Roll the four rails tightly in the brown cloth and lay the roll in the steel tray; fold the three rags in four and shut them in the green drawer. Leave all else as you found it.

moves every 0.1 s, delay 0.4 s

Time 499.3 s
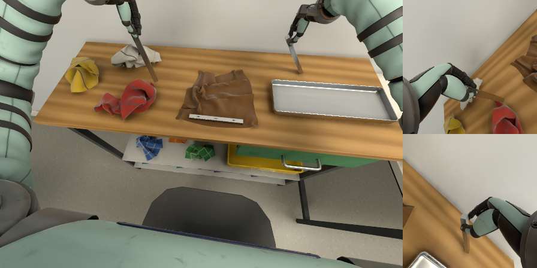C564 R570581368490599501509500600003t514529603i515551605m505538553e603559279 L456561349500600500487500401002t513467603i517455604m503449605e397558298 E508555

R515492497501500503500
R515492497501500503500
R515493497500500502500
R514493497500500502500
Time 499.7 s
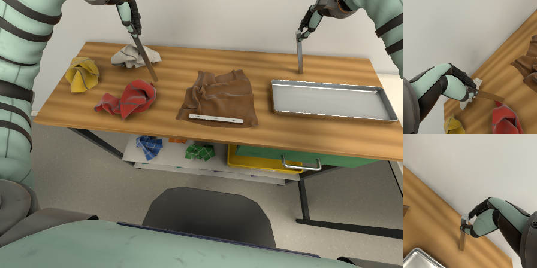C564 R575578368486599501509500600003t514529603i515551605m505538553e604558278 L455561349500600500487500401002t513467603i517455604m503449605e397558298 E508555

R510490498
R505487498500500501500
R503485498
R502485498
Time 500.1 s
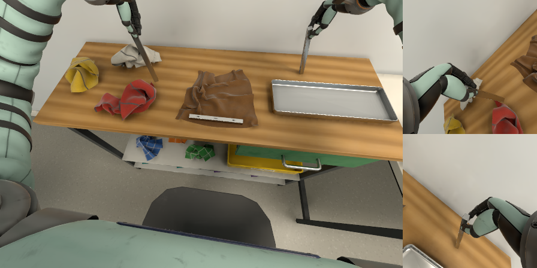C564 R582576367482598502509500600003t514529603i515551605m505538553e607557276 L455561349500600500487500401002t513467603i517455604m503449605e397558298 E508555

R502485498
R502486496500500501500
R499487488
R496489480501501500500
